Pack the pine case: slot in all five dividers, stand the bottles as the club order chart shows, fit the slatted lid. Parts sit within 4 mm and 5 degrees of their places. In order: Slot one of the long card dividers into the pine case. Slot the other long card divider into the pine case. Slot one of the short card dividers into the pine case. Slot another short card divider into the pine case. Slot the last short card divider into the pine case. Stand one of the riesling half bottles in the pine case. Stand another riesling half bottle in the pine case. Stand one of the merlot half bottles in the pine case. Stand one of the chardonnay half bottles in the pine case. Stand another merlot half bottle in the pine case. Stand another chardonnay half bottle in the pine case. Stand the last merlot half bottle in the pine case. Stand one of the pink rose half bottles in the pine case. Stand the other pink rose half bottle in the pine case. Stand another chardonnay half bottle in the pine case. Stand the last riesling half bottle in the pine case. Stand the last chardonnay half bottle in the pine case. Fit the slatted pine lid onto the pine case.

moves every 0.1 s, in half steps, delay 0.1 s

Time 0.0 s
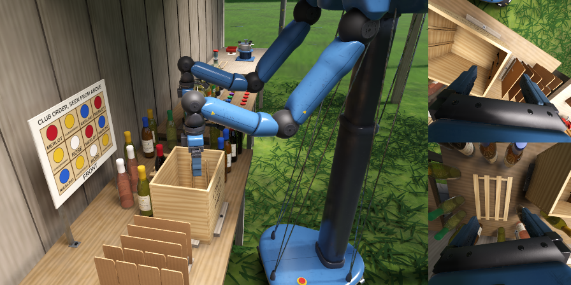C528 R467643597500600500509500400094e544608603 L481643480500600500509500400094e556609492

hold
B501503499
B502510495
B504520490
B506530485
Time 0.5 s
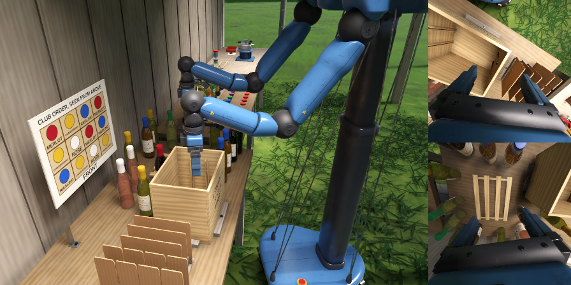C528 R468643597500600500508500400094e544608602 L481642480500600500508500400094e555609490

B508539482
R499498490 B510547478
L499502493 B512553475
B513557472
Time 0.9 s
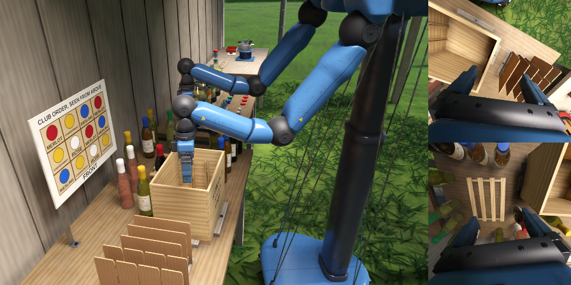C528 R468643588500600500502500400094e544608589 L474643471500600500502500400094e550609478

B514561470
B515563469
B515564469
B515563469
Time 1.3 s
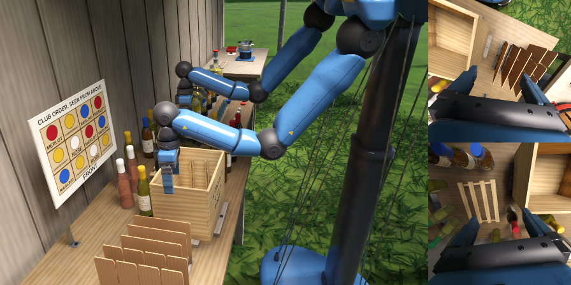C528 R467643573500600500492500400094e543608569 L461643455500600500492500400094e539609457

B514561470
B513557472
B511552475
B510546478
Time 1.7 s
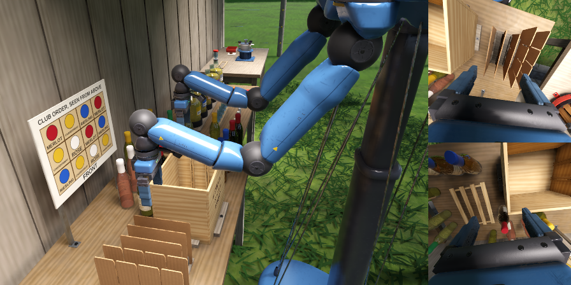C528 R464643559500600500483500401094e541608548 L448643442500600500483500401094e525609437

B508538481
B506529485
B504520490
B502510495
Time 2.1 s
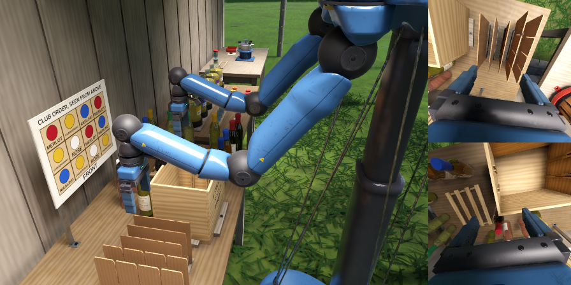C528 R463643551500600500478500403094e538608535 L440643436500600500478500403094e516609426

hold
hold
hold
hold
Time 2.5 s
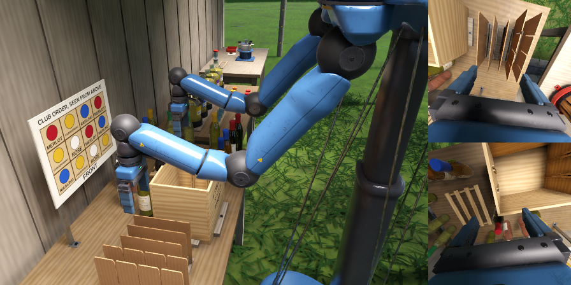C528 R463643551500600500477500403094e537608533 L440643436500600500477500403094e515609424

hold
hold
R513488507501504507500 L497518489503500509460 B500500500
R529478522504508516500 L497536480504500518460
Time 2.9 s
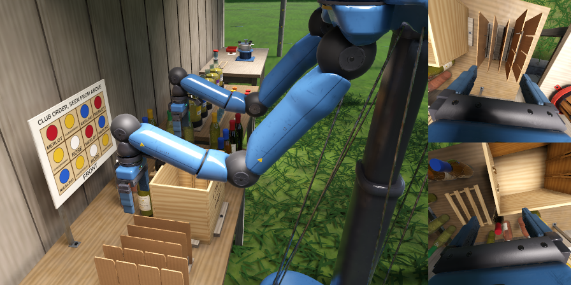C528 R463643551499600500477500403094e537608533 L439643435499600500477500403094e515609424

R544468533507512521500 L499552473505500526460
R552460539508514526500 L497562469507500533500
R555458539510514530500 L496568465508498534460
R553458537511516528500 L493566462508498534460
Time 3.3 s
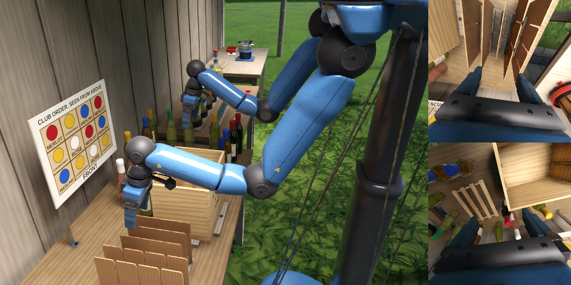C528 R473635559481598506468500405094e549614534 L438656430479598505477500403067e526616420

R552458539512516527500 L493560465508500531464
R553460540512514527500 L493550470507500527500
R553464543512514527500 L496538479504500521500
R553466543514516526500 L499526487503500514500
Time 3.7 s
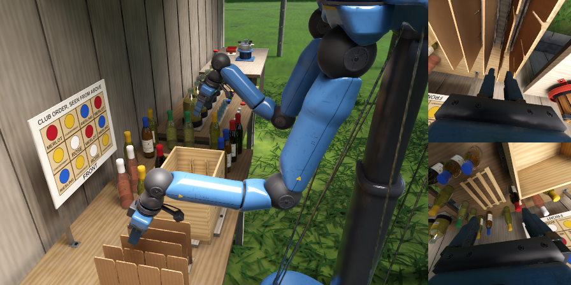C528 R485626568462591518457500410094e564621532 L437668422458590510478501402024e540621416

R556470543515516527500 L500514494501500507500
R556472543517516526500
R556476540515516524500 L500502497500498503500
R552480539515514524500
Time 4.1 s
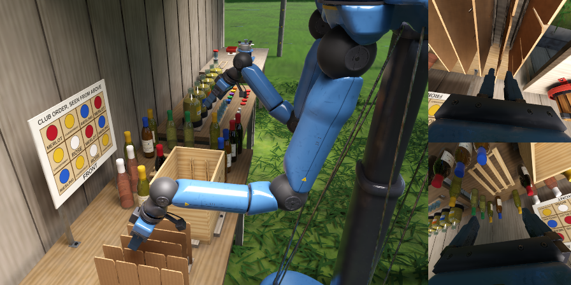C528 R497619577448578533446500416094e579624527 L437671421454588511478500402024e544622416

R546486536515512521500 L501500499500500500500
R541490530514512517500
R531494523511510511500
R520496514508506509500
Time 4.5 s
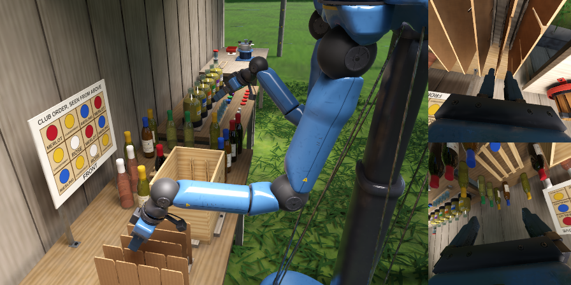C528 R507616585440566546439500421094e592625519 L437671421453588511478500402024e544623416

R511500509
R504500504501502501500
hold
hold
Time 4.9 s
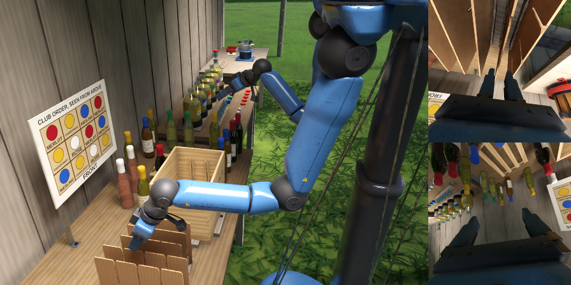C528 R509616586440562549437500422094e596625516 L437671421453588511478500402024e544623416

L493516504
R501500499 L489534508
L489540508500502500500
L491540506
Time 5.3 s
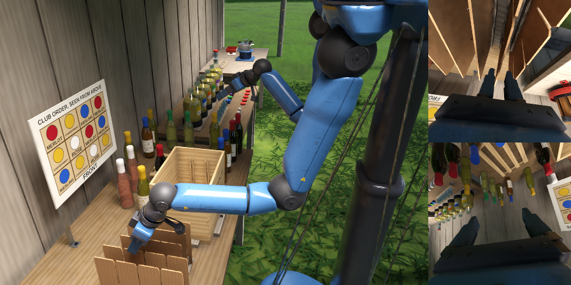C528 R510616586440563549437500423094e596625516 L435676422453588511478500402024e543622416

L496534501
L500524500
L501512501
L501504501
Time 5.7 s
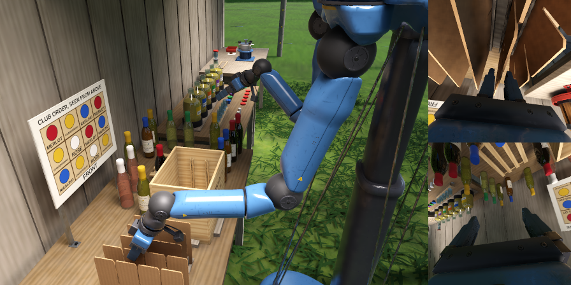C528 R509616586440563549437500422094e596625516 L434683422453588511477500403024e541622416

L500502500
hold
hold
L500498500500500500476
hold
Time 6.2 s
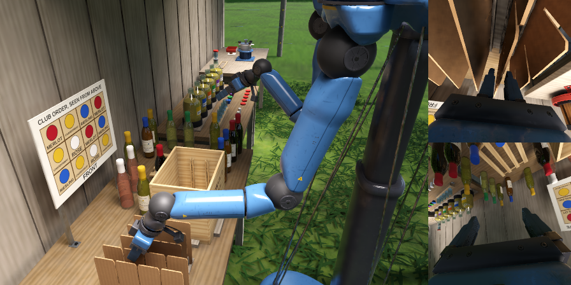C528 R509616586440563549437500422094e596625516 L434683422453588511477500403024e541622416

hold
hold
hold
hold
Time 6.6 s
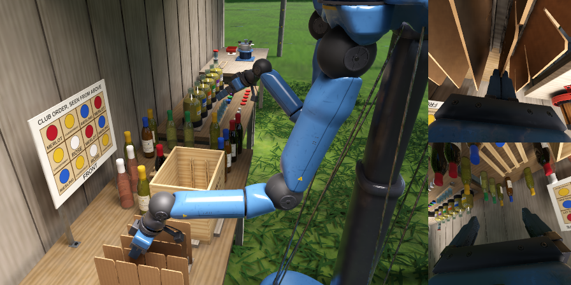C528 R509616586440563549437500422094e596625516 L434683422453588511477500403006e541622416

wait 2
L500476500
L500448500
L500420500
L501402501
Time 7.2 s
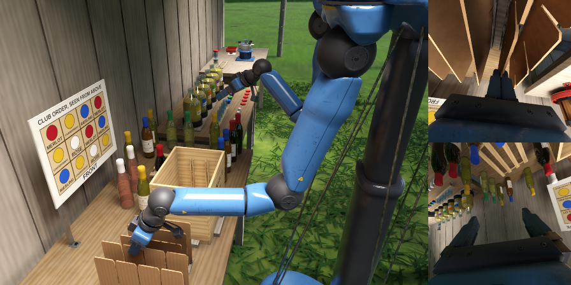C528 R509616586440563549437500422094e596625516 L434678422453588511477500403006e542622416

L501394504500502500500
L503392509500504500500
L504392516500506500500
L504392521500510500500
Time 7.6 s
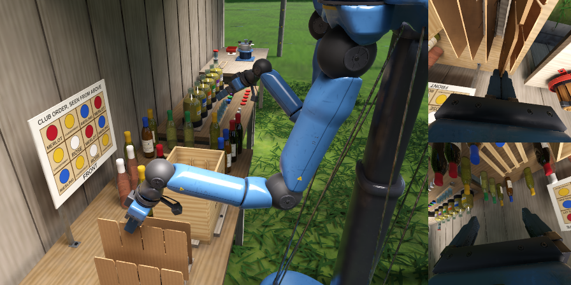C528 R510616586440563549437500422094e596625516 L435655423453588512476500403006e540621416

L505396531500514500500
L509400544500518500500
L516412560500526500500
L521426572500532500500
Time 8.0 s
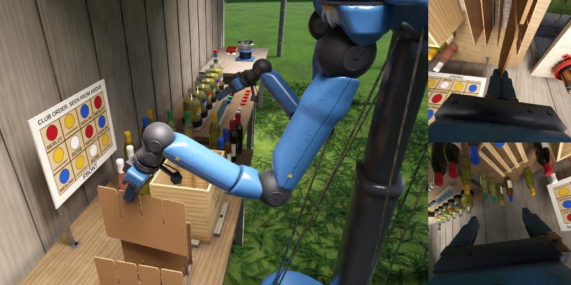C528 R509616586440563549437500422094e596625516 L437632430454588516467500406006e533619418

L522442582503536500500
L523454584503538500500
L523466584501538501500
L525474585501538501500
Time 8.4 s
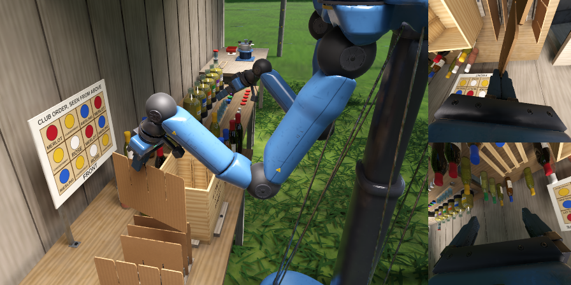C528 R509616586440563549437500423094e596625516 L441618448460587528443500418006e527616422

L526480584503536500500
L525486582503536500500
L526494584501538499500
L527500582501538499500
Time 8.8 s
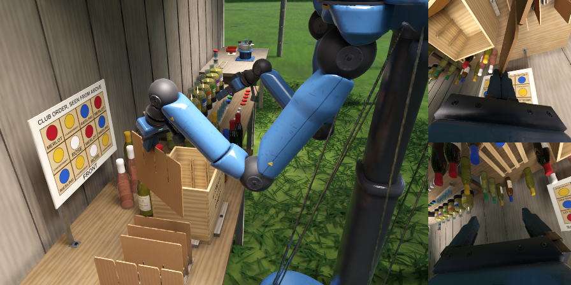C528 R509616586440563549437500423094e596625516 L447614466469587539422501437006e524614427

L526500581501536501500
L526502581501536501500
L527502582503536500500
L528502579503536500500
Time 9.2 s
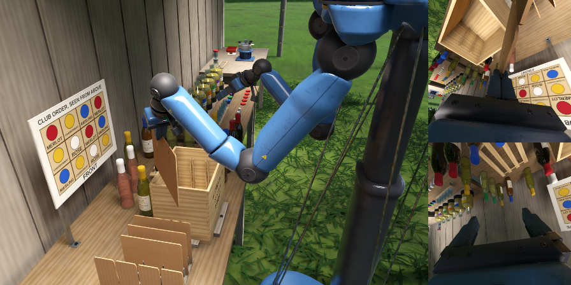C528 R509616586440563549437500423094e596625516 L453614485482586547407501462006e522612434

L528502579501538499500
L526502581501536499500
L528502579503536500500
L528502577503536500500
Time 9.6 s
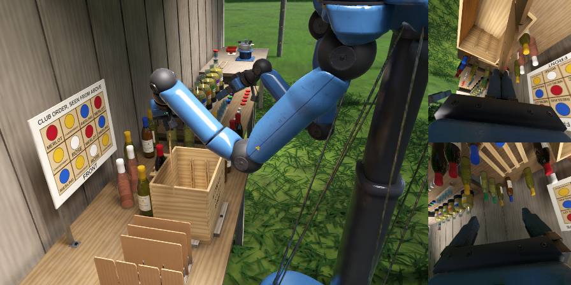C528 R509616586440563549437500423094e596625516 L458615503496586551401502490006e519608441

L523500570501532501500
L522500560500528500500
L517500545500522500500
L511500531501514499500
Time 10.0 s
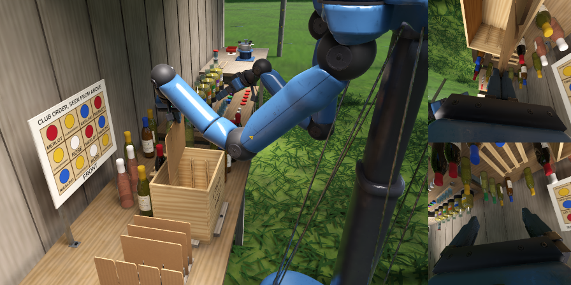C528 R509616586440563549437500423094e596625516 L464616519510586551401502515006e516603449

L507500516501508499500
L503500506
hold
hold
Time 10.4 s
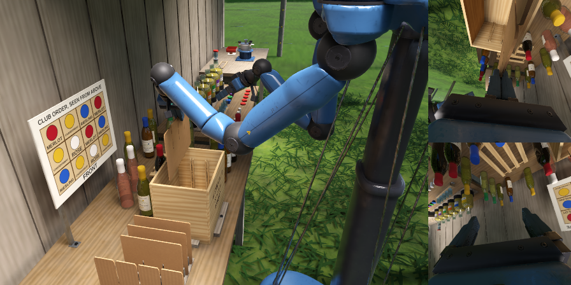C528 R509616586440563549437500422094e596625516 L465616524514585551403502523006e515601452

hold
L503512500
L503524500
L503524500
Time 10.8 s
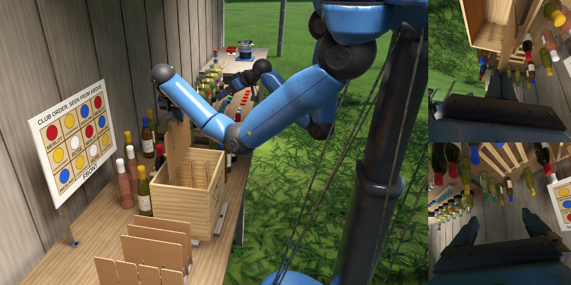C528 R509616586440563549437500422094e596625516 L466618524514585551403502522006e516602452

L501518499
L499512496
L499508493
L500510494499500501500
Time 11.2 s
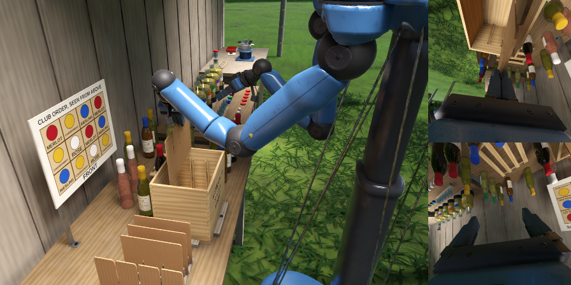C528 R509616586440563549437500422094e596625516 L466621523514585551403502522006e517603451

L500518500496500501500
L501528504496500501500
L501538507494500503500
L501550507
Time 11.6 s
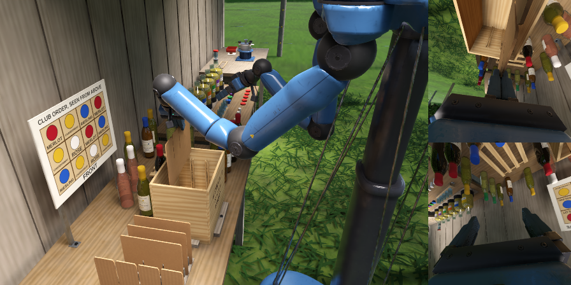C528 R509616586440563549437500422094e596625516 L466627524513586549403502522006e518604450

L501558507496500501500
L501560504
L503562503
L501570501
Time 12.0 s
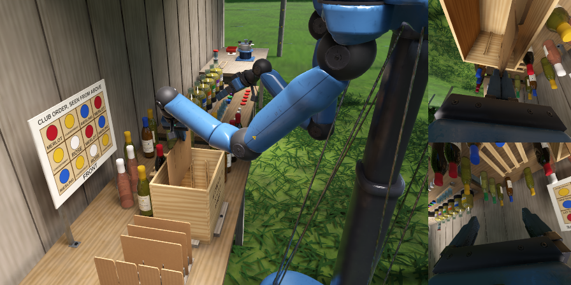C528 R509616586440563549437500422094e596625516 L466640525513588546403502523006e520605450

L500578500
L500588500
L501594499
L501594499
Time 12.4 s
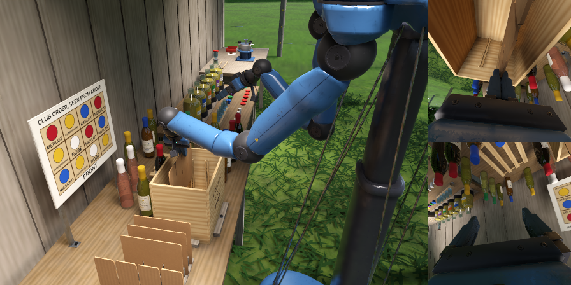C528 R509616586440563549437500422094e596625516 L466658525513588546403502523006e522607449

L499590499
L500576500
L500560500
L500544500
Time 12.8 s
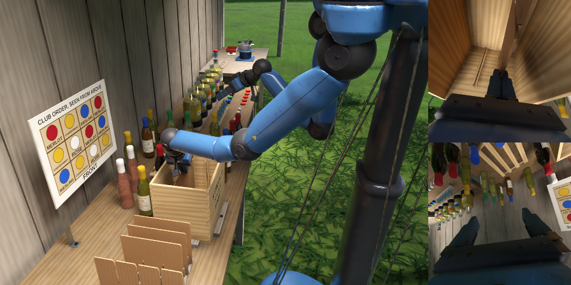C528 R509616586440563549437500422094e596625516 L466677525513588547403502523006e521606450

L500530500
L500516500
L501506499500500500514
L501502499
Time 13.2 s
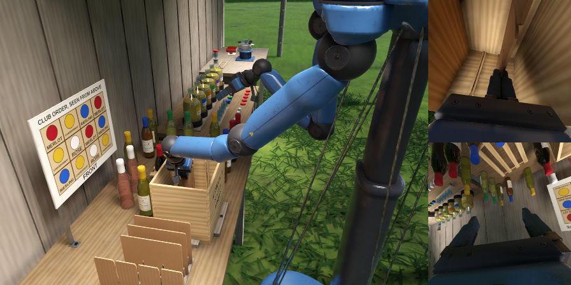C528 R509616586440563549437500422094e596625516 L466683525512588546403502523006e518603452

hold
L500502500
hold
hold
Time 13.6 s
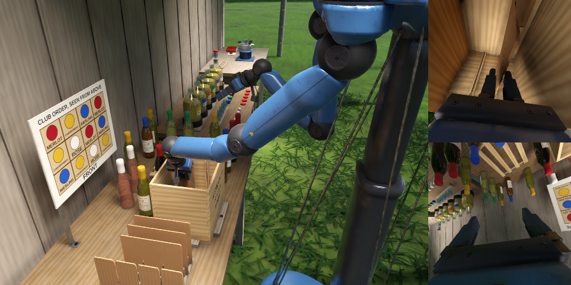C528 R509616586440563549437500422094e596625516 L466684525512588546403502523020e518603452

hold
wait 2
L500478500
L500458500
L501456499
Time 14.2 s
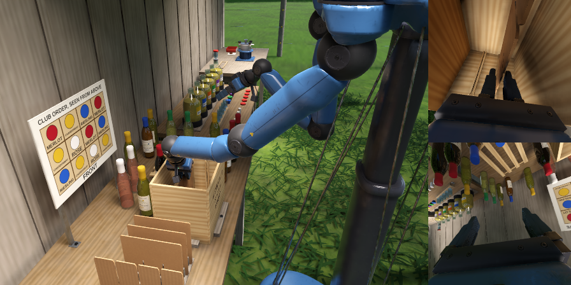C528 R509616586440563549437500422094e596625516 L466681525512588547403502523020e519604452

L499460496500500500504
L495464483500494500500
L489466466501486499500
L482464442501476499500
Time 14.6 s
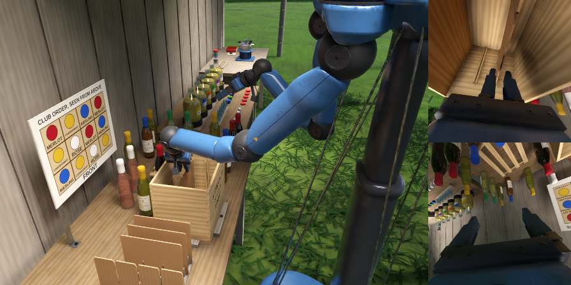C528 R509616586440563549437500422094e596625516 L466672524511588547402501521020e522607449

L477456425503468500500
L474456413503466500500
L471460408503464500500
L468468405503460500500
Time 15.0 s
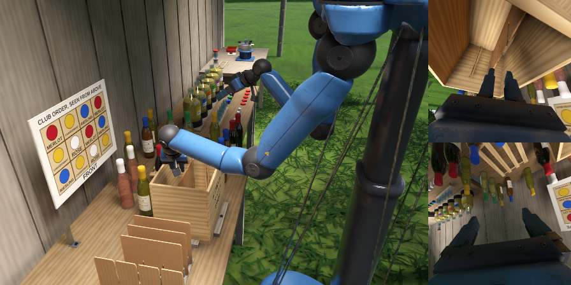C528 R509616586440563549437500422094e596625516 L462664511502587549400502502024e529615438

L468478402503460500500
L470488401501460501500
L468498399503460503500
L467506398503460503500
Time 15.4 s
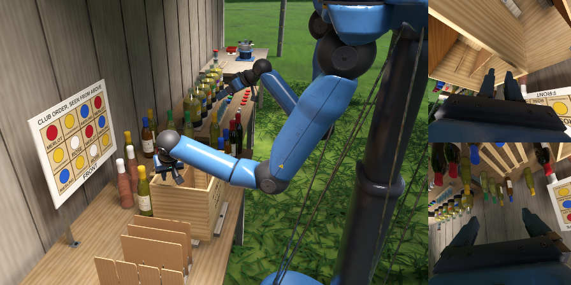C528 R509616586440563549437500422094e596625516 L454658486485586549405501469024e536620428

L468512399501460501500
L468516399501460501500
L468520399503460503500
L468520399501460504500
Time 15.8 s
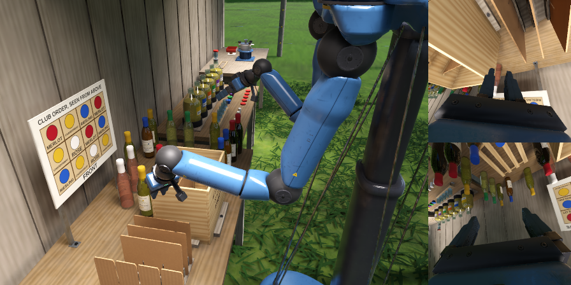C528 R509616586440563549437500422094e596625516 L447660463469584544419501441024e543622421

L470520398500460503500
L471520396500460503500
L470520398500460503500
L470518401500460503500
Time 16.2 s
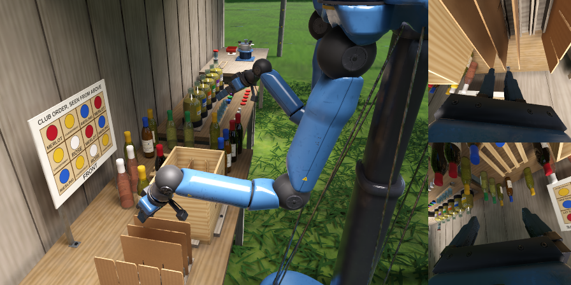C528 R509616586440563549437500422094e596625516 L441664443457583535438501422024e546623417

L474518405500462503500
L477516416500468503500
L481512432500474503500
L486508449499480501500
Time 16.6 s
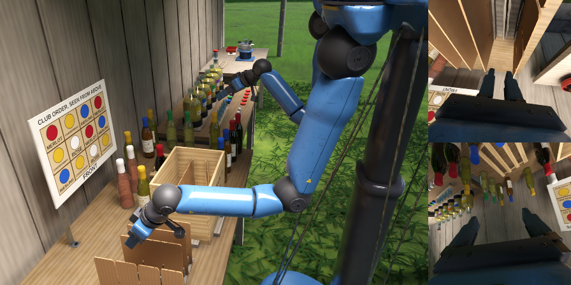C528 R509616586440563549437500422094e596625516 L435669419446582520466501406024e546623414

L492506466499486501500
L493502482499492501500
L497502491500496500500
hold
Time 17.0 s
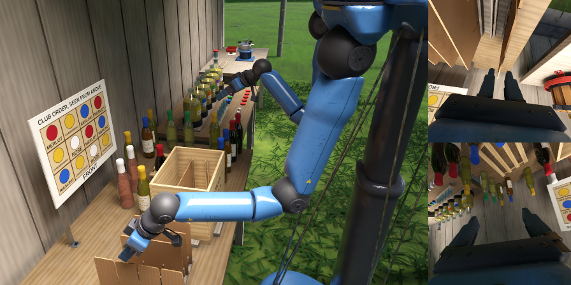C528 R509616586440563549437500422094e596625516 L432670411443581514476500403024e545623413

hold
hold
L494516503
L489534503
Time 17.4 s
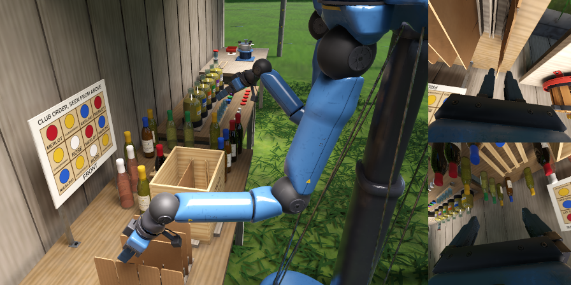C528 R509616586440563549437500422094e596625516 L432671411443581513477500403024e545623413

L487542501
L490542501
L496534501
L501524501
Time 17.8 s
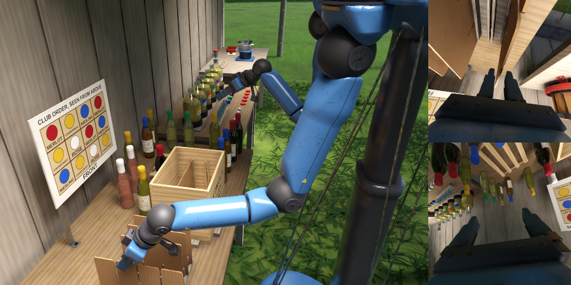C528 R509616586440563549437500422094e596625516 L430680411443581513477500403024e542622413

L501514501
hold
L500500500
L500500500500500500476
hold
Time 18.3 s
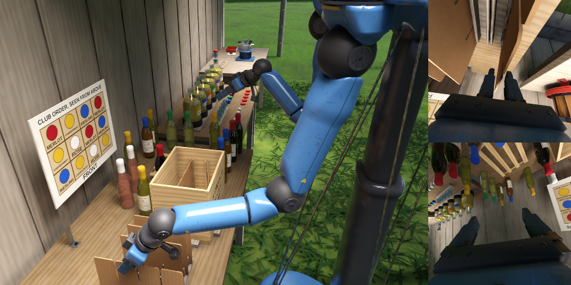C528 R510616586440563549437500422094e596625516 L430683411443581513477500403024e541622413

hold
hold
hold
hold
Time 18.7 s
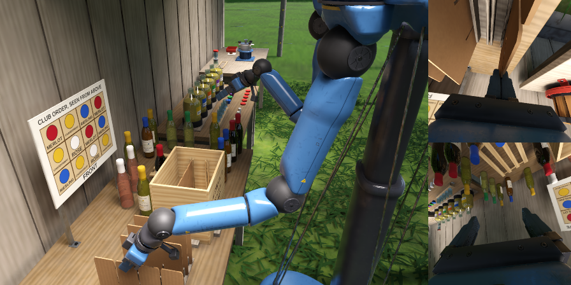C528 R509616586440563549437500422094e596625516 L430683411443581513477500403006e541622413

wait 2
L500476500
L500448500
L501422501
L504404504500502500500
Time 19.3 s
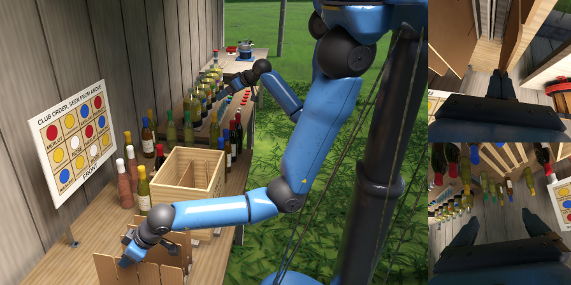C528 R509616586440563549437500422094e596625516 L430677411443581513477500403006e542622413

L506398511500504500500
L507396518500506500500
L510398527500510500500
L514400534500516500500
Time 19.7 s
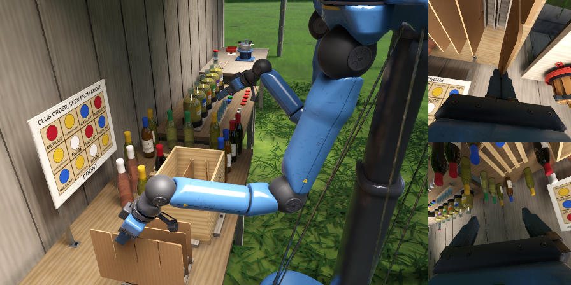C528 R510616586440563549437500422094e596625516 L431658413444581514476500403006e542622414

L519404545501520501500
L523410558501524501500
L529418567500526500500
L533426577501530499500
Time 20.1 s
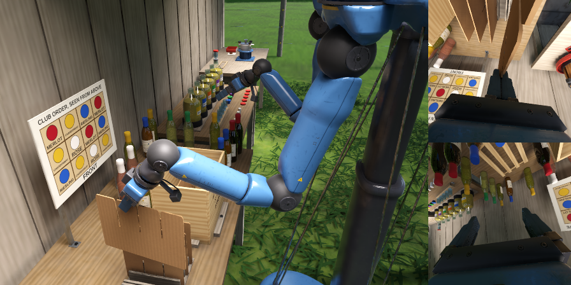C528 R509616586440563549437500422094e596625516 L435634423446581522461500408006e539621415

L536436582503534500500
L539442588503536500500
L542454591503536500500
L542464591501538501500
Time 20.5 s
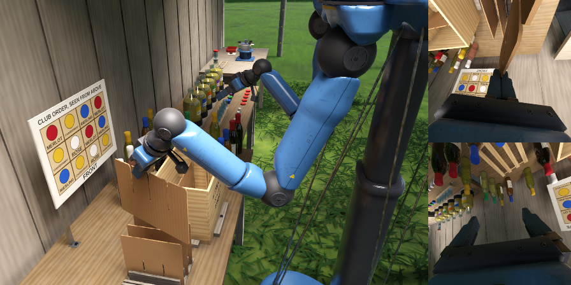C528 R509616586440563549437500423094e596625516 L443620441453581535441500420006e535620417

L542474591501538501500
L542482591501536499500
L543490590501536499500
L544498588503538500500
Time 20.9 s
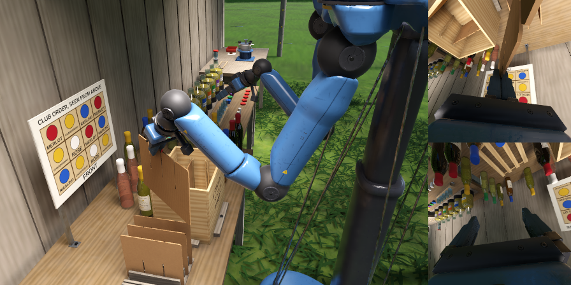C528 R509616586440563549437500423094e596625516 L452614461464580548421501439006e533619422

L544502588503538500500
L544502588503536500500
L544502588501536501500
L544502585500536500500
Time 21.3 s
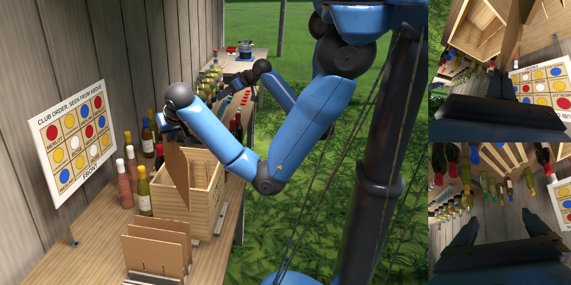C528 R509616586440563549437500423094e596625516 L462614481479580557407501464006e532618427

L544502585501536499500
L544502585503536500500
L544502585503536500500
L543500581501534499500
